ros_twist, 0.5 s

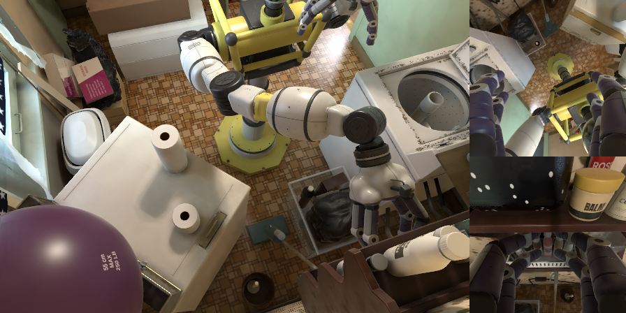R 1106 -75 568, 88 0 -48, 0 -100 0, 32, tips 29 -29 235, 29 28 234, -29 29 235, -29 -28 234. L 395 84 607, 0 0 -100, -48 -87 0, 202, tips 29 117 235, 29 -117 235, -29 -117 235, -29 117 235. Camera 1101 -515 1452, -39 13 -91, 31 95 0

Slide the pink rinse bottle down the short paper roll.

right_twist: {linear: {x: 0.016, y: 0.000, z: -0.005}, angular: {x: 0.00, y: 0.00, z: 0.00}}
right_gripper: {position: 0.033}
right_thumb: {thumb_x: 0.000, thumb_y: 0.000, thumb_z: 0.000}
right_index: {index_x: 0.000, index_y: 0.000, index_z: 0.000}
right_middle: {middle_x: 0.000, middle_y: 0.000, middle_z: 0.000}
right_ring: {ring_x: 0.000, ring_y: 0.000, ring_z: 0.000}
left_twist: {linear: {x: 0.000, y: 0.000, z: 0.000}, angular: {x: 0.00, y: 0.00, z: 0.00}}
left_gripper: {position: 0.202}
left_thumb: {thumb_x: 0.000, thumb_y: 0.000, thumb_z: 0.000}
left_index: {index_x: 0.000, index_y: 0.000, index_z: 0.000}
left_middle: {middle_x: 0.000, middle_y: 0.000, middle_z: 0.000}
left_ring: {ring_x: 0.000, ring_y: 0.000, ring_z: 0.000}
